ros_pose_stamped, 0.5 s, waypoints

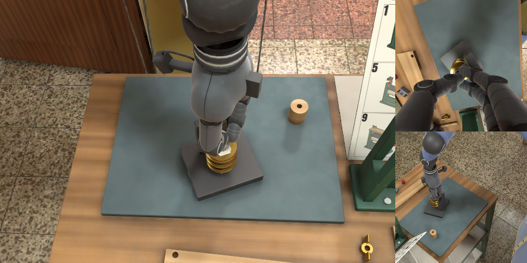R 625 -128 136, 0 0 -100, -78 62 0, 0, tips 0 -5 175, 15 5 177, -15 6 177. Camera 907 -217 642, -50 9 -86, 29 95 -7
pose: {position: {x: 0.6249, y: -0.1283, z: 0.1355}, orientation: {x: 0.434, y: -0.901, z: 0.002, w: 0.001}}
gripper: {position: 0.0000}
thumb: {thumb_x: 0.0000, thumb_y: -0.0051, thumb_z: 0.1746}
index: {index_x: 0.0152, index_y: 0.0052, index_z: 0.1766}
middle: {middle_x: -0.0152, middle_y: 0.0055, middle_z: 0.1766}

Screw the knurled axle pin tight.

pose: {position: {x: 0.6247, y: -0.1272, z: 0.1272}, orientation: {x: 0.028, y: -1.000, z: 0.002, w: 0.006}}
thumb: {thumb_x: 0.0000, thumb_y: 0.0014, thumb_z: 0.1722}
index: {index_x: 0.0152, index_y: 0.0011, index_z: 0.1751}
middle: {middle_x: -0.0152, middle_y: 0.0019, middle_z: 0.1753}
